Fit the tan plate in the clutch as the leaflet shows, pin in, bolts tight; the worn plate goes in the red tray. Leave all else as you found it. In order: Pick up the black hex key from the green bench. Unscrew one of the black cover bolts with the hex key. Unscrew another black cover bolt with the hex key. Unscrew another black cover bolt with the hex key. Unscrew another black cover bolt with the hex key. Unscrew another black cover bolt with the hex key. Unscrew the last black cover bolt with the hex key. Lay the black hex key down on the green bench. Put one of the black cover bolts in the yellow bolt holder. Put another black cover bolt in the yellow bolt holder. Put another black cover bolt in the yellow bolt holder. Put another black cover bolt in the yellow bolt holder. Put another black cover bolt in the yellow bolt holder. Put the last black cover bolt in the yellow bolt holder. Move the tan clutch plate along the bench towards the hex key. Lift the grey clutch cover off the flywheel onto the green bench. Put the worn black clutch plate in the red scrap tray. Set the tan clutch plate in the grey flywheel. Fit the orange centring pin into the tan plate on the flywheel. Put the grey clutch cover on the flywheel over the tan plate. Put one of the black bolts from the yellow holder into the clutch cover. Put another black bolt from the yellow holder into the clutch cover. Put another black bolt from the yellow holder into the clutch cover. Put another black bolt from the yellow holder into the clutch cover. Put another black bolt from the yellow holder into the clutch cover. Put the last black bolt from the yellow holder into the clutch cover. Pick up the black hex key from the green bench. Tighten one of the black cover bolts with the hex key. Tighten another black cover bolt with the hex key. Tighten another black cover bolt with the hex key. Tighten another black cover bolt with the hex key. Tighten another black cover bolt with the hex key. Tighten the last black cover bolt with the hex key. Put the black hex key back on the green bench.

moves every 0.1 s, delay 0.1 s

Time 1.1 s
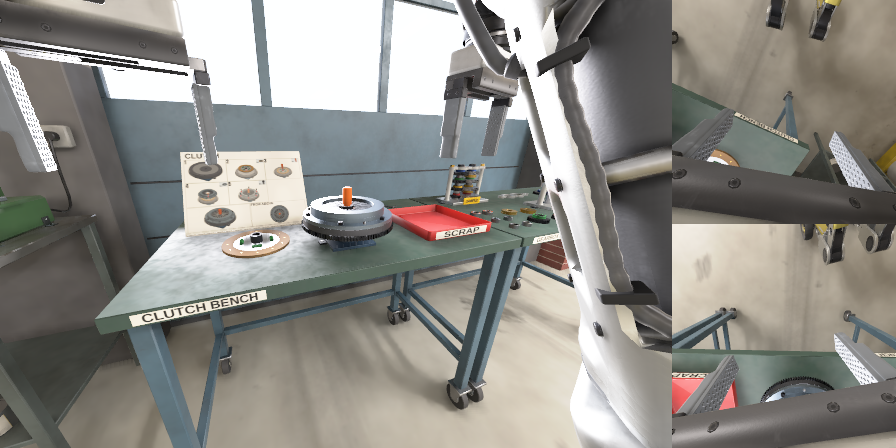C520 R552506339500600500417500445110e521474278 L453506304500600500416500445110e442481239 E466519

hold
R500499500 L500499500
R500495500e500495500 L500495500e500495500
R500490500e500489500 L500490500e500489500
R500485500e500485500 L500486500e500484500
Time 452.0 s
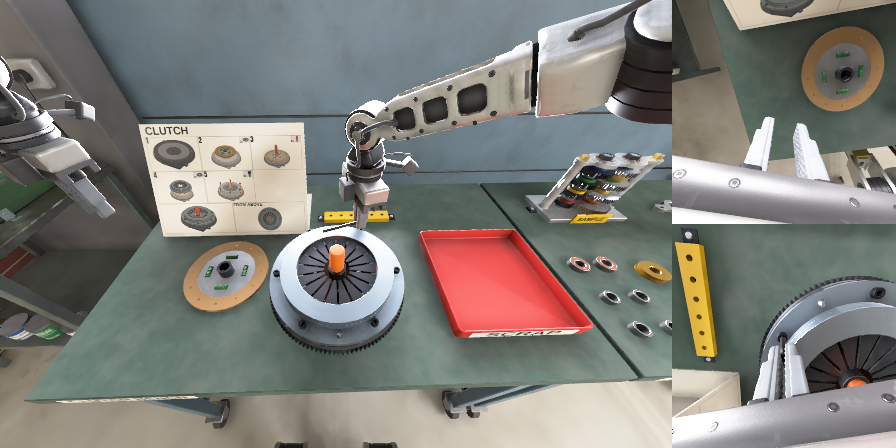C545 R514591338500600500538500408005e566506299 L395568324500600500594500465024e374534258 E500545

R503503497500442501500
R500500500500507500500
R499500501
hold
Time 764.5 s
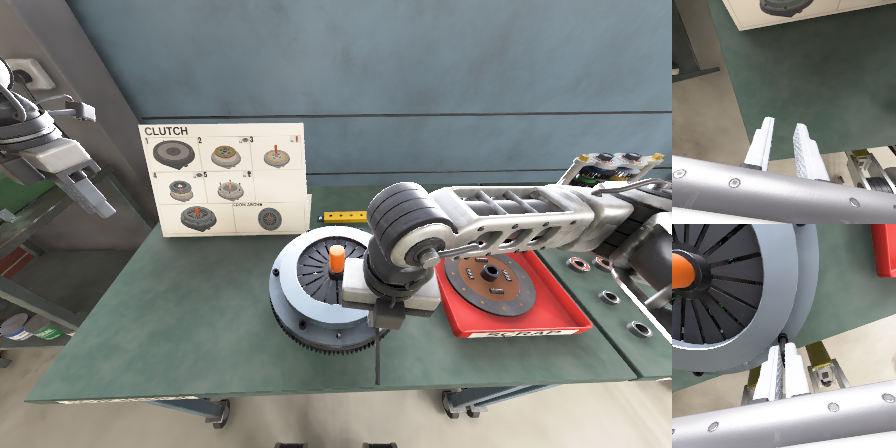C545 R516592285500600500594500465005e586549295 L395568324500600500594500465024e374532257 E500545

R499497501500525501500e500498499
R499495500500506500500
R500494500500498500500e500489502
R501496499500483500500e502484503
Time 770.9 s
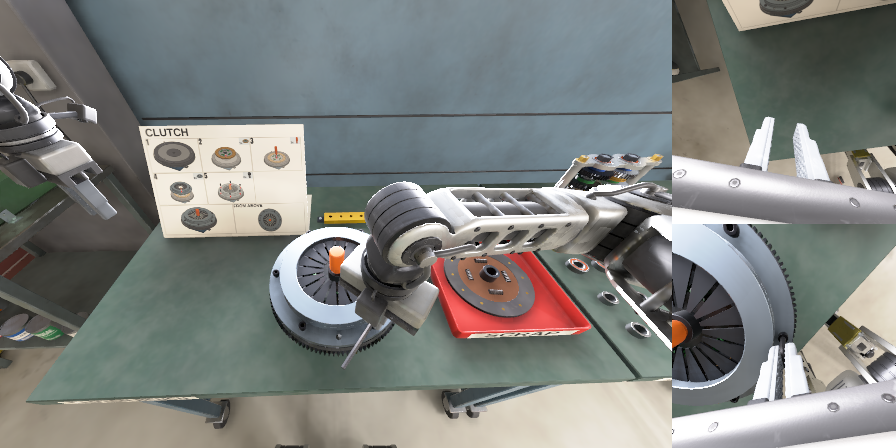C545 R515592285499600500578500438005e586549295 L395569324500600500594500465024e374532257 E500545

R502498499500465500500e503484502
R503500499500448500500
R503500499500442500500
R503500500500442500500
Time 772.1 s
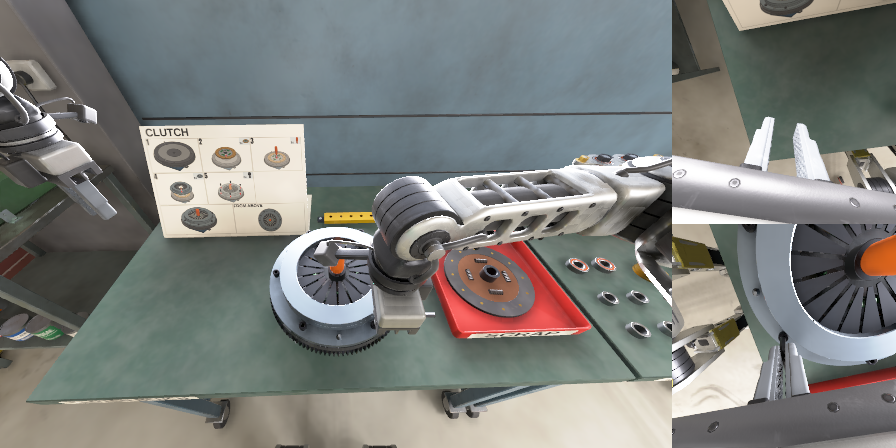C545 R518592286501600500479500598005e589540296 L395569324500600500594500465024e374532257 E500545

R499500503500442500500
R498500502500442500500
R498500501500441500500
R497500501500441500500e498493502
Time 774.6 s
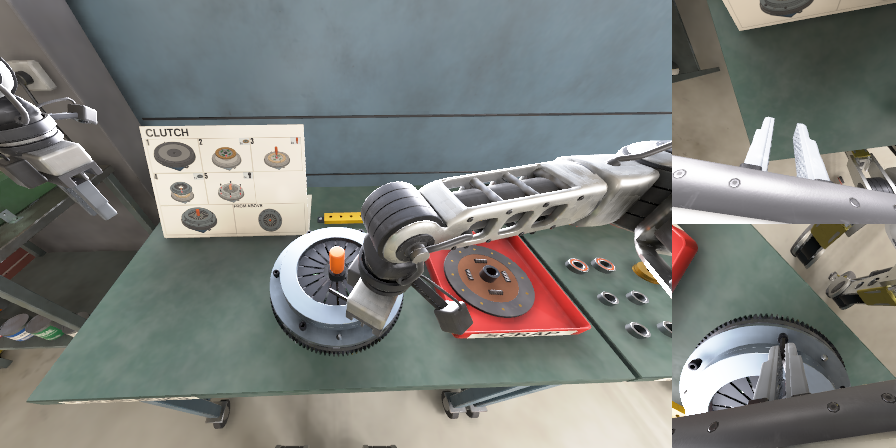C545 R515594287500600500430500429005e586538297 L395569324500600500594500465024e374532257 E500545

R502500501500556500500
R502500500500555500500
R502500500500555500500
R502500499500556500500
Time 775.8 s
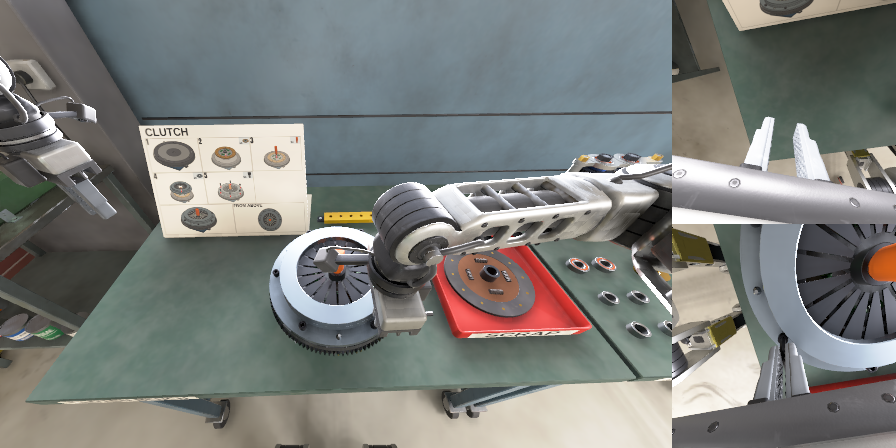C545 R518593286500600500506500600005e589543295 L395569324500600500594500465024e374532257 E500545

R498500497500556500500
R498500498500556500500
R497500498500553500500
R498498499500533500500
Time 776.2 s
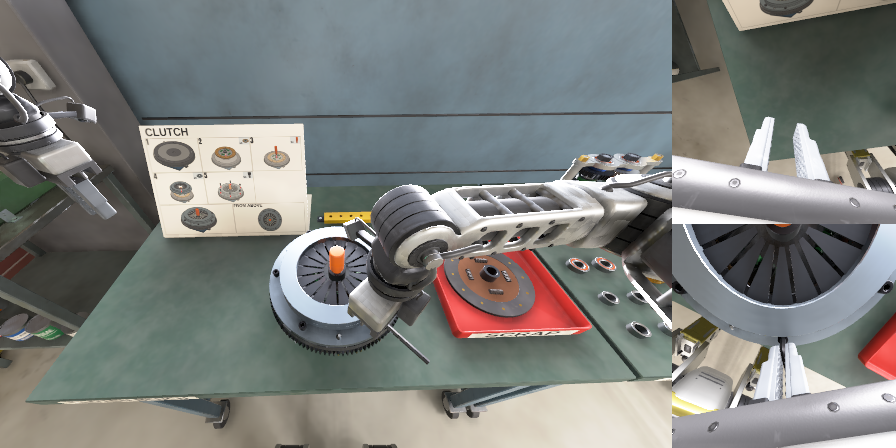C545 R517593285500600500585500553005e588547295 L395569324500600500594500465024e374532257 E500545

R499496499
R500494500500500501500
R500494500500491500500
R501497501500471500500
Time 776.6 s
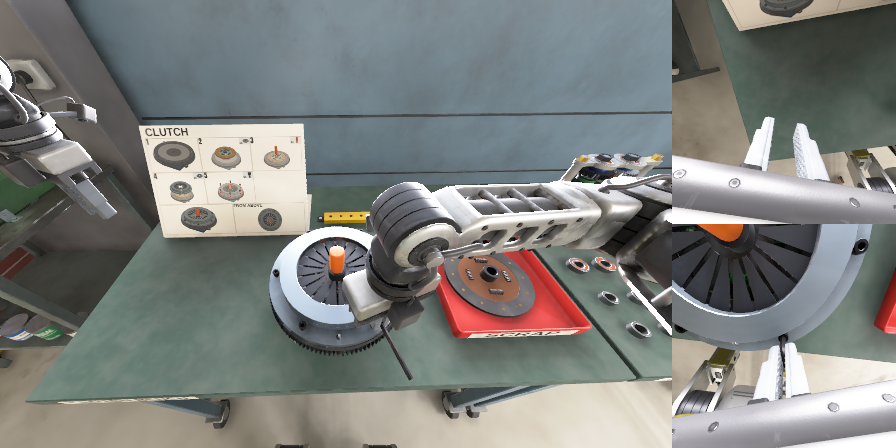C545 R517592284500600500592500538005e587546295 L395569324500600500594500465024e374532257 E500545

R502500502500452500500
R502501502500445500500
R502501502500444500500e503492500
R501500503500444500500
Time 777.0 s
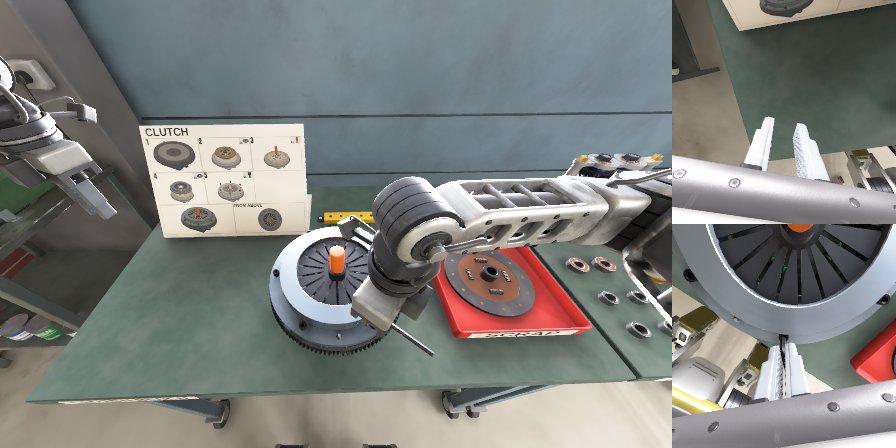C545 R517591285500600500555500584005e588545295 L395569324500600500594500465024e374532257 E500545

R500500503500444500500
R500500503500443500500
R499500503500443500500
R499500502500444500500
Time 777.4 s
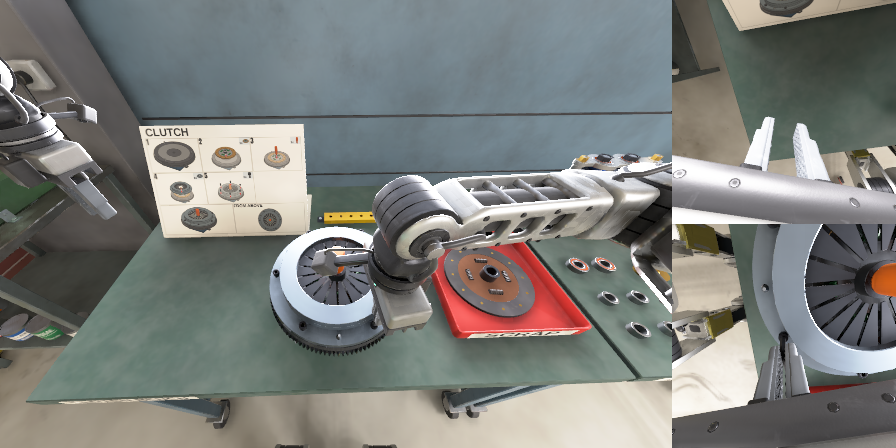C545 R518592286500600500463500593005e589542296 L395569324500600500594500465024e374532257 E500545

R498501502500444500500
R498501502500444500500
R497500501500444500500
R497500500500444500500
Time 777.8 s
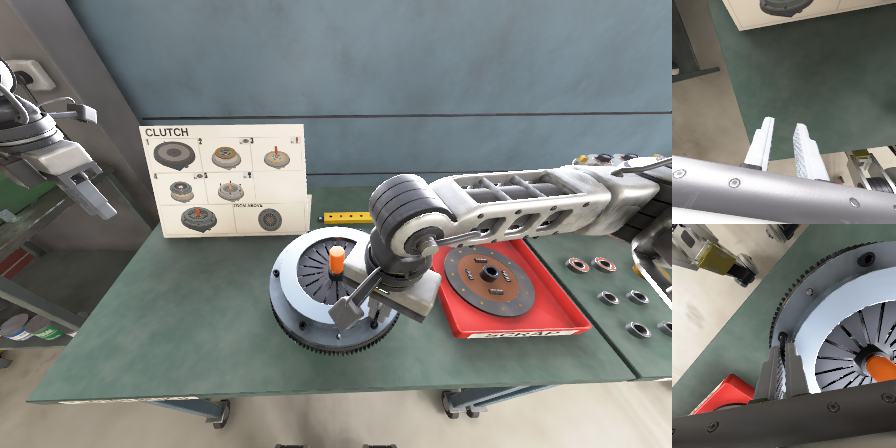C545 R517592287500600500406500534005e588540296 L395569324500600500594500465024e374532257 E500545

R498500500500443500500e498492502
R498500500500443500500
R497500499500444500500
R498501498500444500500
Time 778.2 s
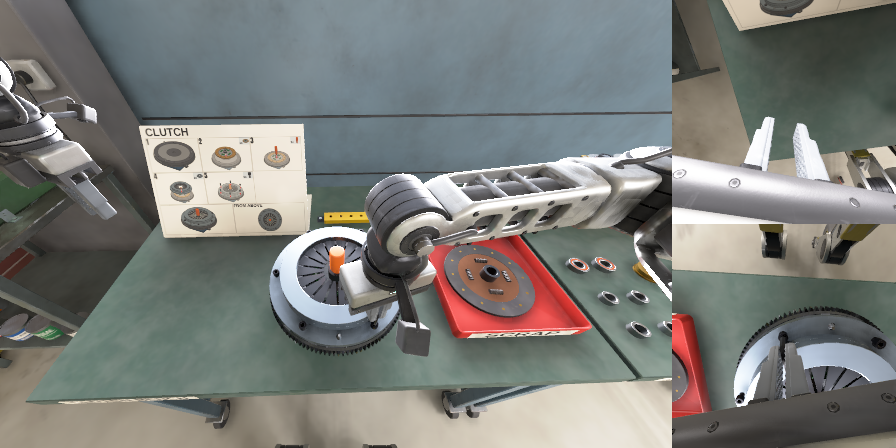C545 R516592287500600500413500451005e586538297 L395569324500600500594500465024e374532257 E500545

R498501497500444500500
R499500497500444500500
R499500498500450500500
R500500499500472500500
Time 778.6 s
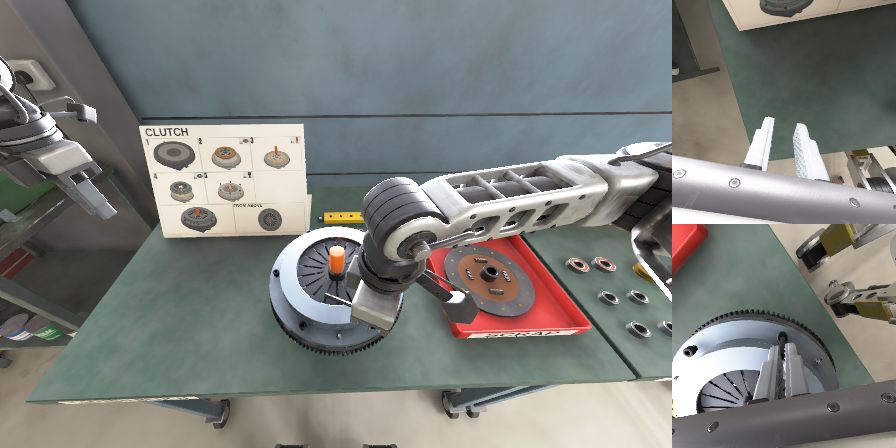C545 R515592286500600500478500402005e586537298 L395569324500600500594500465024e374532257 E500545

R500500500500491500500
R500500500
hold
R500500500500501500500
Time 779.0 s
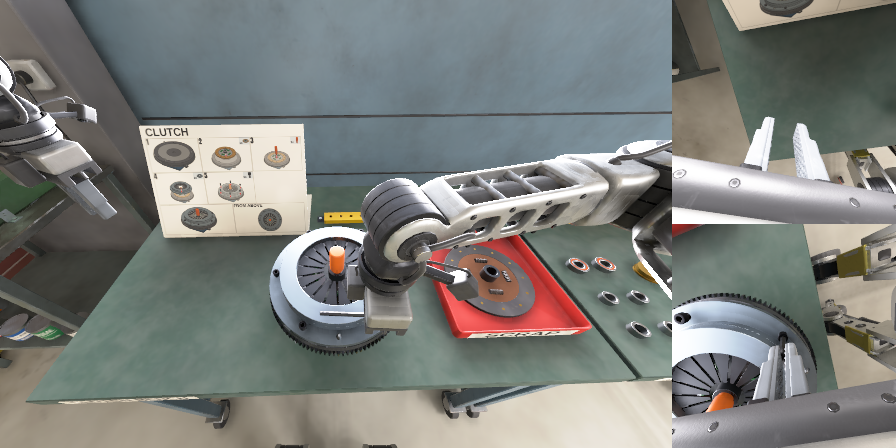C545 R515592286500600500494500400005e586537298 L395569324500600500594500465024e374532257 E500545

R500501500500503500500
R500503500500505500500
R500503500500506500500
R500503500500511500500
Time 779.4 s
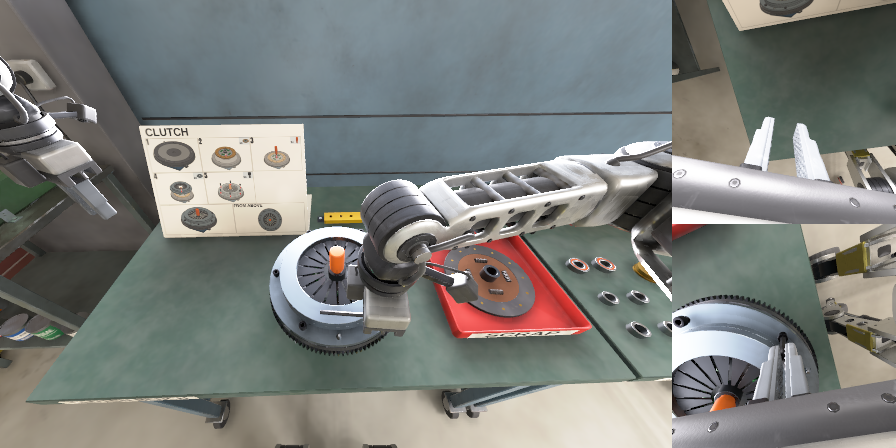C545 R515593286500600501489501401005e586537298 L395569324500600500594500465024e374532257 E500545

R500502501500526500500
R500501502499541501500
R501500502499547501500
R501500501500547500500
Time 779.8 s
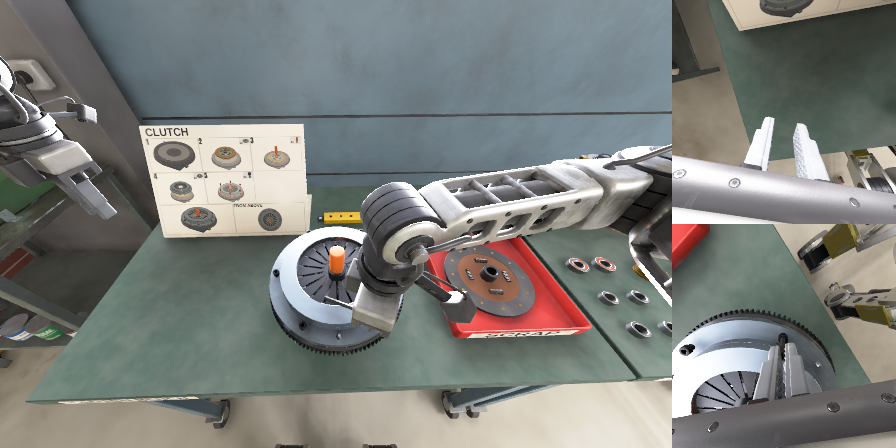C545 R515594287500600500446500416005e586539297 L395569324500600500594500465024e374532257 E500545

R501500501500547500500e501500499
R502500501500545500500
R501500500500537500500
R501500500500530500500
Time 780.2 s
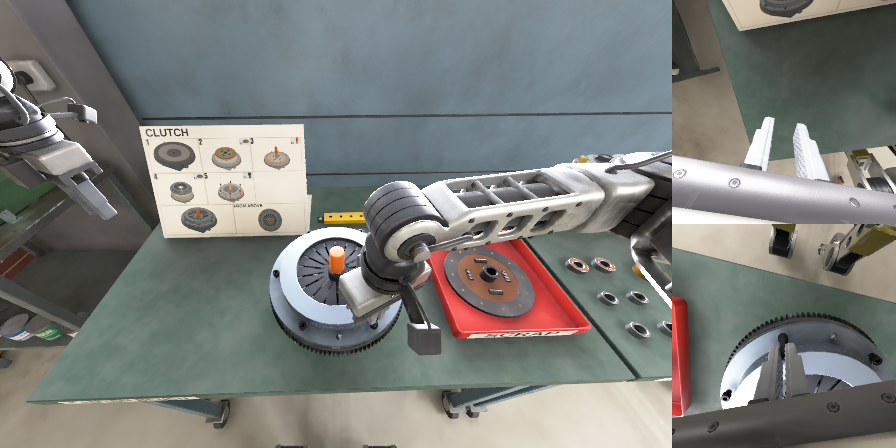C545 R516594287500600500407500462005e587540297 L395569324500600500594500465024e374532257 E500545

R501500500500527500500
R501500500500526500500
R501500500500526500500
R501500499500526501500
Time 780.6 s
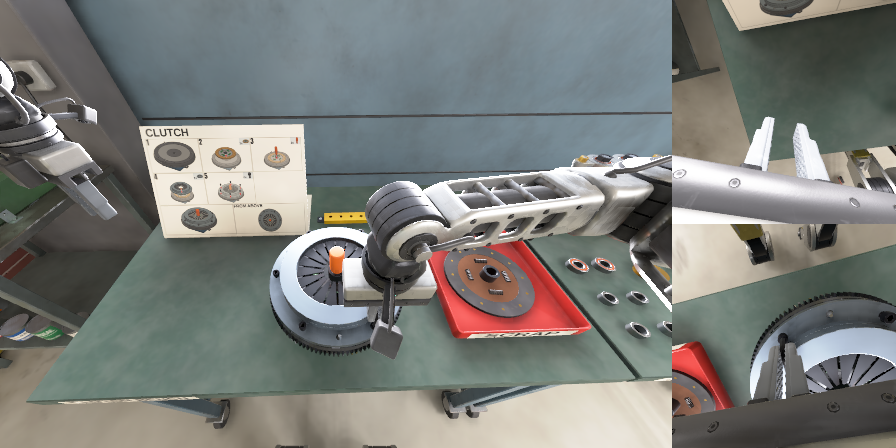C545 R516594287501600500400501509005e588541296 L395569324500600500594500465024e374532257 E500545

R501500499500526501500
R501500499499527500500
R501500499499527500500
R500500500500495500500
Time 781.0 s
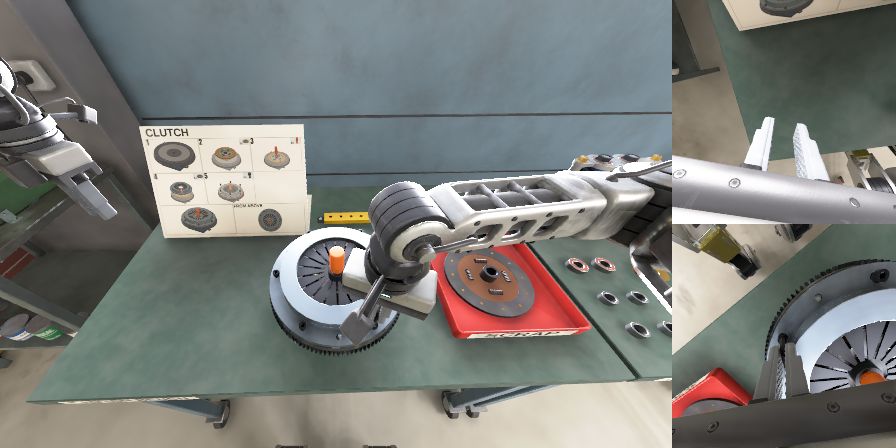C545 R517594287500600500409500542005e588542296 L395569324500600500594500465024e374532257 E500545

hold
hold
hold
hold
R500499501500499500523
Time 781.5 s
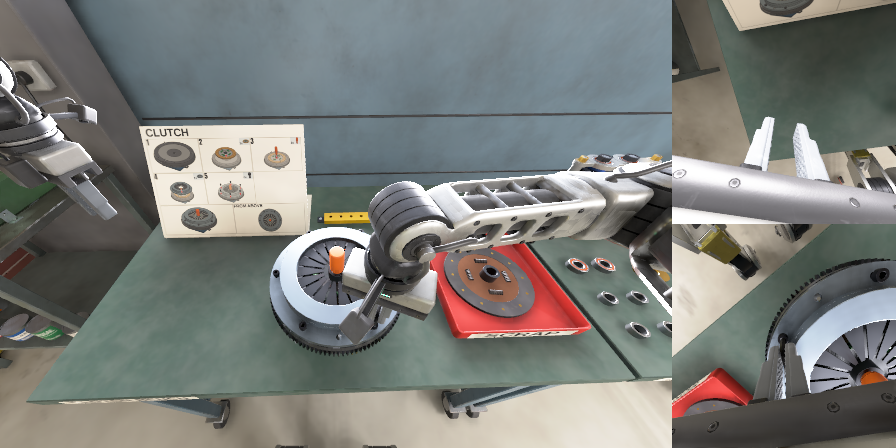C545 R517594287500600500408500538005e588542296 L395569324500600500594500465024e374532257 E500545

R500498503500497500500
R503498512503497499500
R507499521506499498500
R510500527508500498500
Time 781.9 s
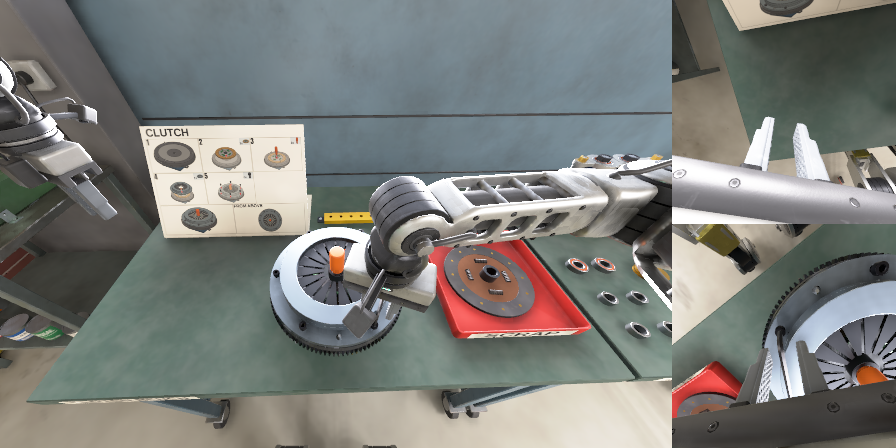C545 R518593292502600505406500535028e589541295 L395569324500600500594500465024e374532257 E500545

R511500528508500497500
R509499523506500498500
R505499516504500499500
R502500508503500499500
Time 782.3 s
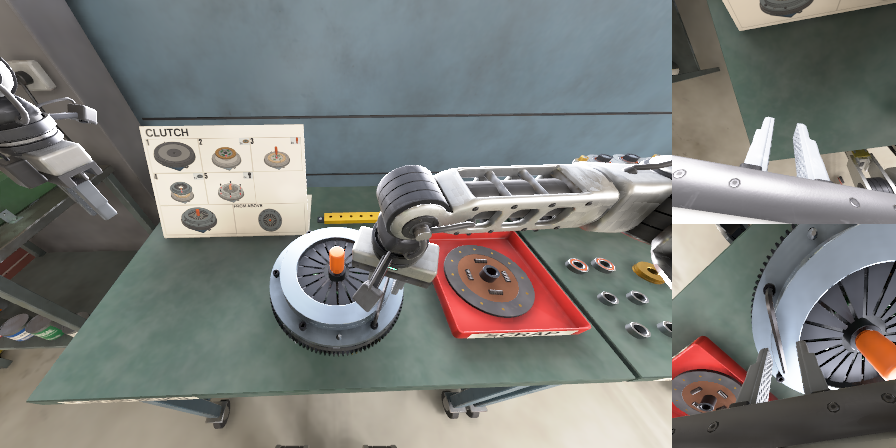C545 R522593302505599514406500535028e592539294 L395569324500600500594500465024e374532257 E500545

R501500502
hold
hold
R500500500500500500472
hold
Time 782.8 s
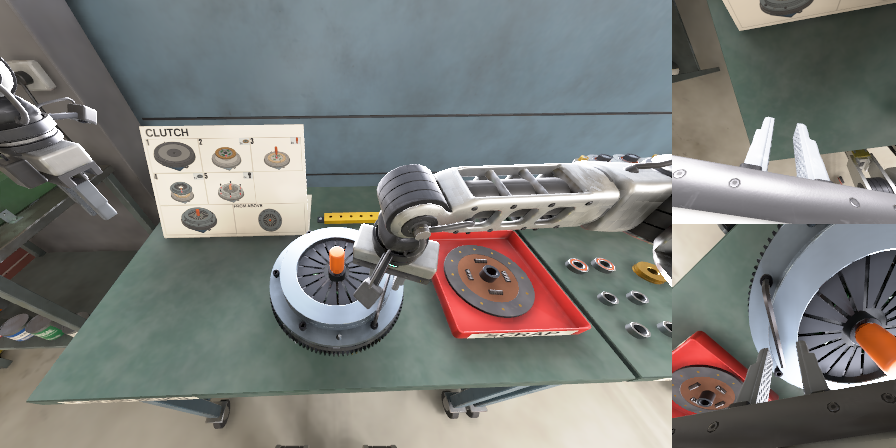C545 R523593303505599515406500535028e592539294 L395569324500600500594500465024e374532257 E500545

hold
hold
R501500499500503500500
R509500494499518500500
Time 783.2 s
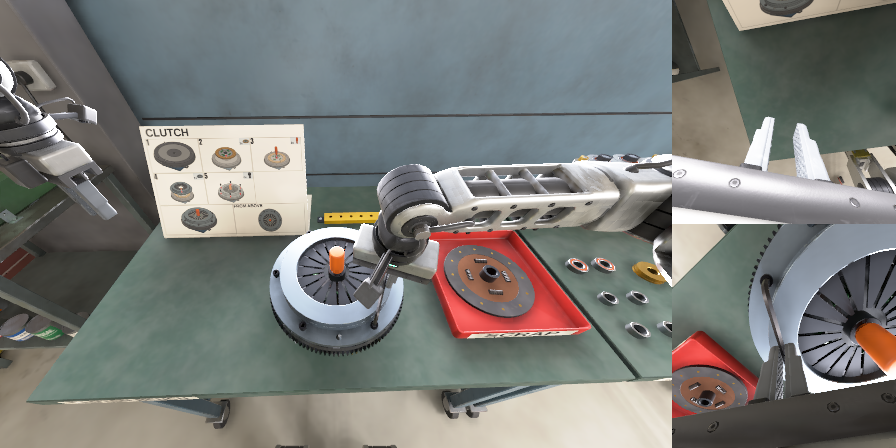C545 R523593303506599515407500536005e592539294 L395569324500600500594500465024e374532257 E500545

R517500488499534500500
R520500483499542501500
R519501479499545500500
R516502476498545500500e506502495
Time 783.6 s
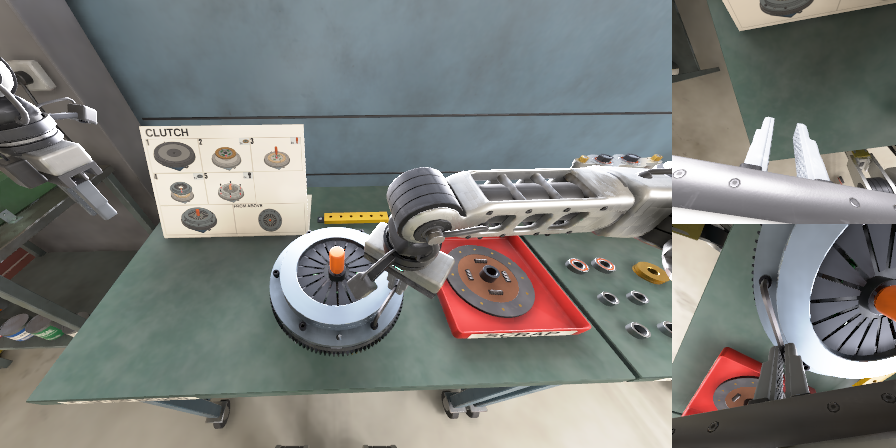C545 R529593298511599512434498575005e596541292 L395569324500600500594500465024e374532257 E500545

R512502473498545500500e506495497
R508502470498546500500e503494499
R504502470498543500500
R501502479497528501500
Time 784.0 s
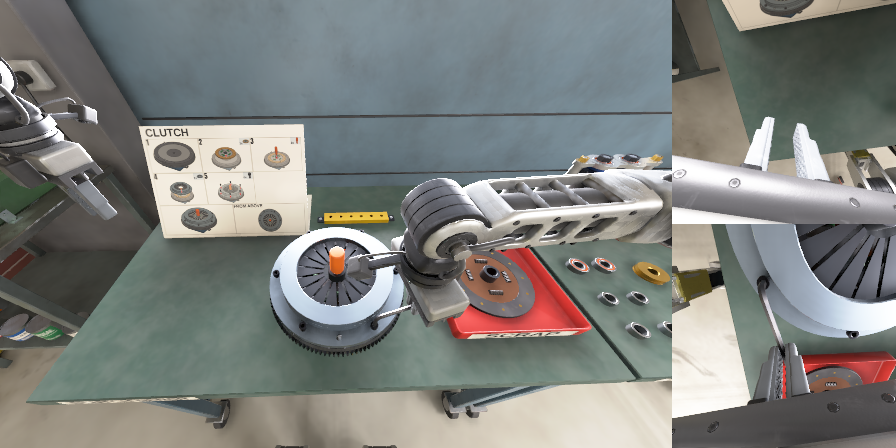C545 R534593289516599505485497599006e597539291 L395569324500600500594500465024e374532257 E500545

R500502488
hold
hold
R497502481497520500500
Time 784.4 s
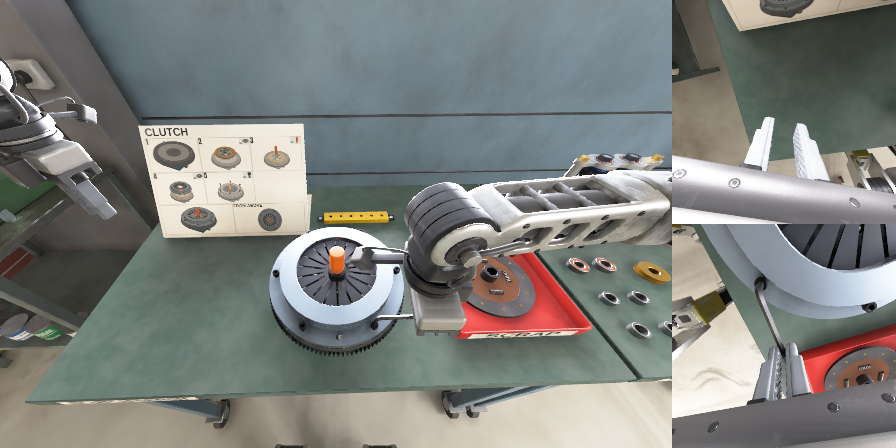C546 R534592286515599501508497600006e597539290 L395569323500600500594500465024e374532257 E500545

R494502471497538500500
R488502469498543501500
R484502470497544502500
R479502471497545502500
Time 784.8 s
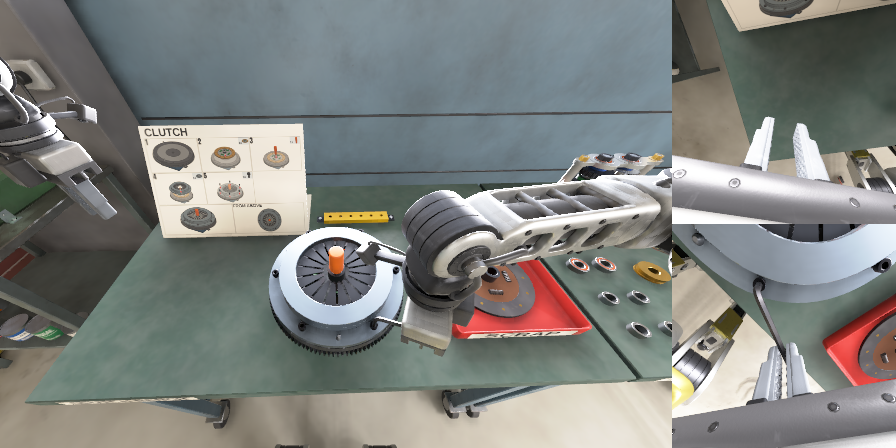C546 R532592279515599496548497588007e595541292 L395569323500600500594500465024e374532257 E500545

R476502475497542503500
R480502482497527503500
hold
hold
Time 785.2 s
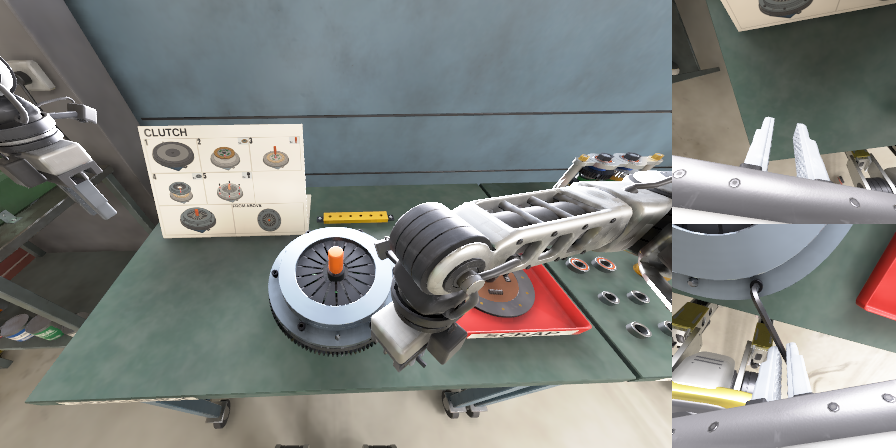C546 R527592272512599489586496551008e590544294 L395569323500600500594500465024e373532257 E500545

hold
R489502492498503504520
hold
hold
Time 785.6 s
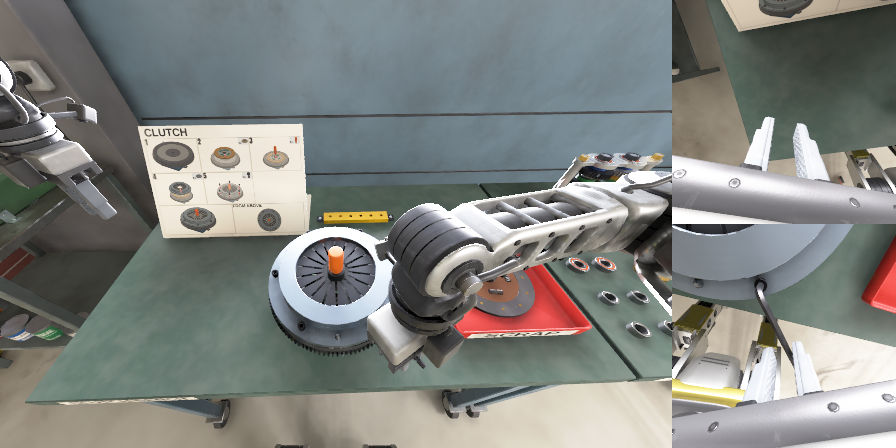C545 R526593271510599488587497550030e590544295 L395569324500600500594500465024e374532257 E500545

hold
R500500499498495502500
R505499503499484502500
R502499512502480503500
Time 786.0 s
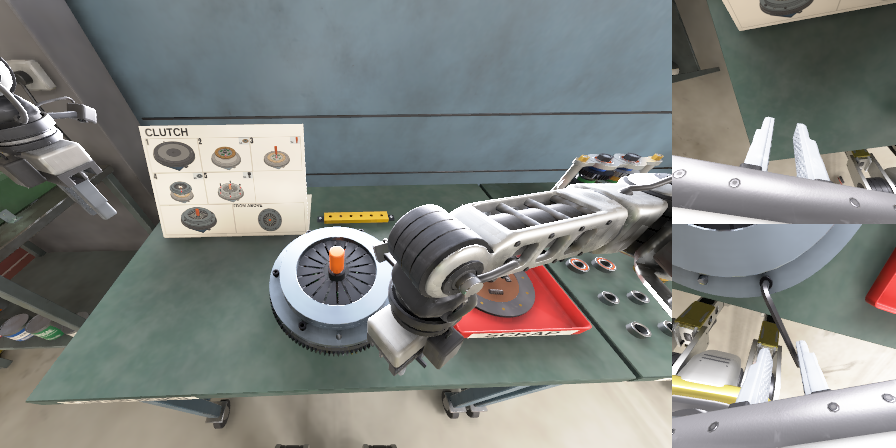C545 R527593272510599488581499559028e591544294 L395569324500600500594500465024e374532257 E500545

R491499523506485506500
R481500528508492508500
R476500527509496509500
R480501519507499507500
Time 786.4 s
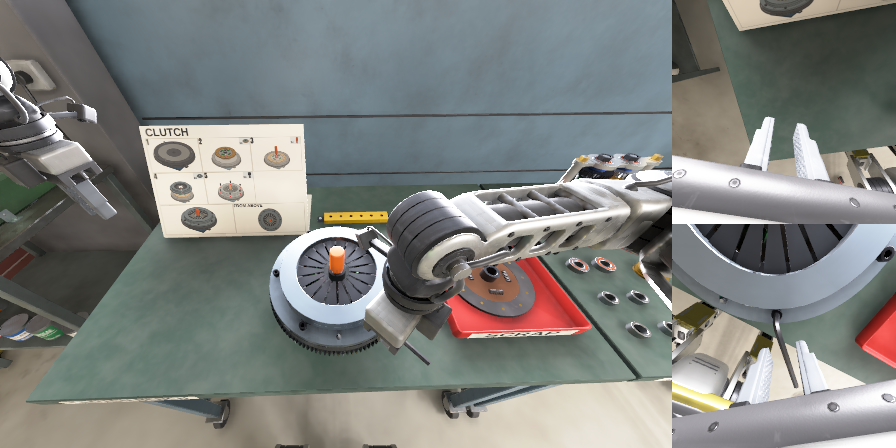C545 R521592281502600498571500570028e591544294 L395569324500600500594500465024e374532257 E500545

R491503508
R498503502
hold
hold
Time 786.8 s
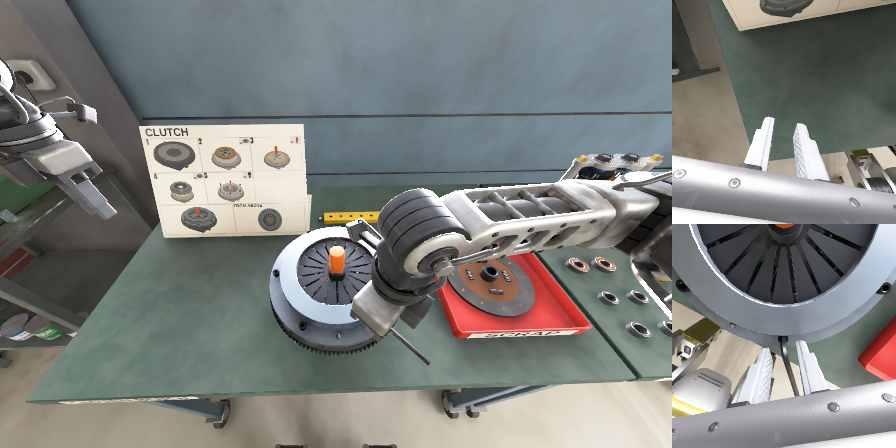C545 R517593285498600503571500570028e589544295 L395569324500600500594500465024e374532257 E500545

hold
hold
R501500500
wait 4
R500500500500500500472
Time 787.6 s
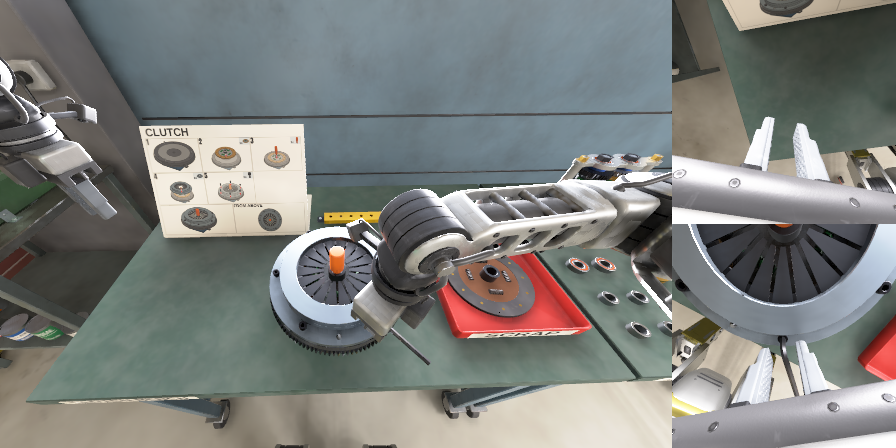C545 R518593285498600503571500570028e590544295 L395569324500600500594500465024e374532257 E500545

hold
hold
hold
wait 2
R501499500
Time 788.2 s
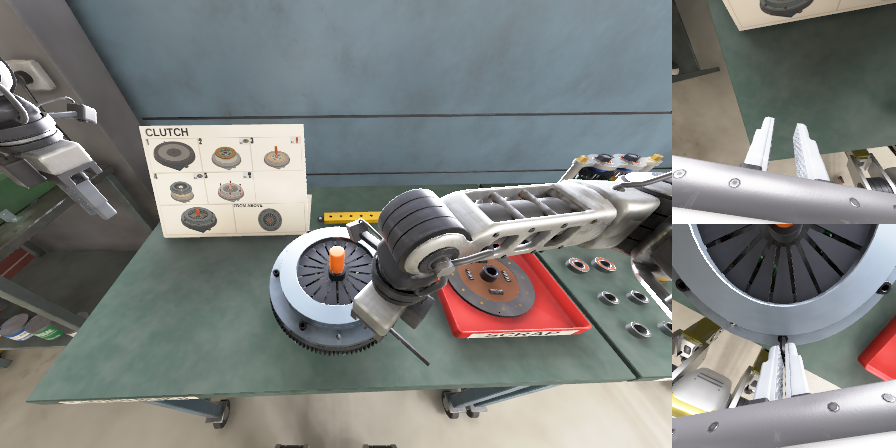C545 R518593285498600503571500571005e590544295 L395569324500600500594500465024e374532257 E500545

R501497500
R501494500
R501490500
R500484500500497500500e499485503
R500481500498492498500e496485504
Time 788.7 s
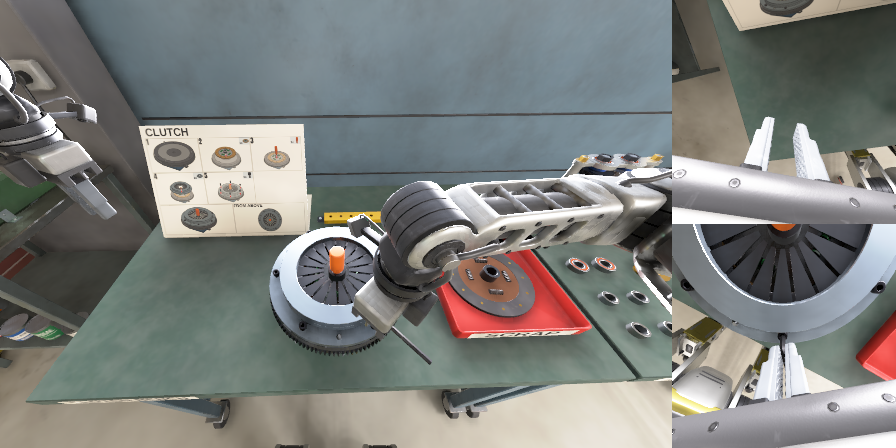C545 R518589285498600503570500572005e590541295 L395569324500600500594500465024e374532257 E500545

R500473502498486497500e494483505
R500462502499479499500
R495463510499468500500
R486474525500457500500e489477505
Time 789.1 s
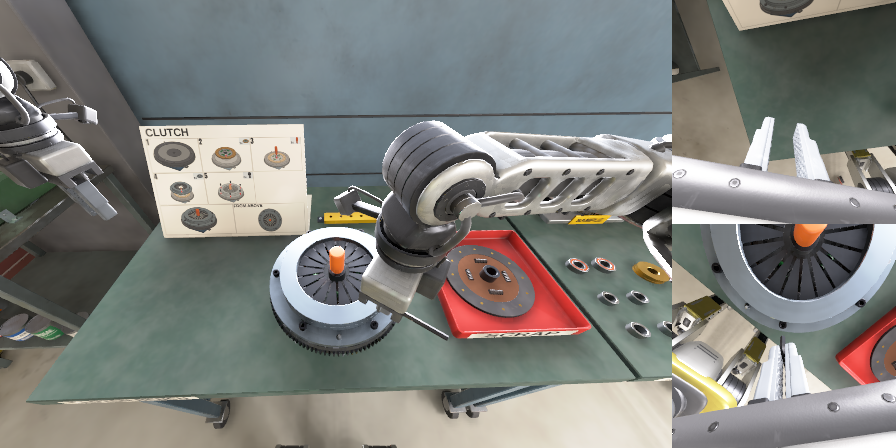C545 R517575287499600500542500591005e587533297 L395569324500600500594500465024e374532257 E500545

R479487538500451500500e482481507
R475496544500449500500 Le500501500
R474499545500448500500
R473500545501448500500
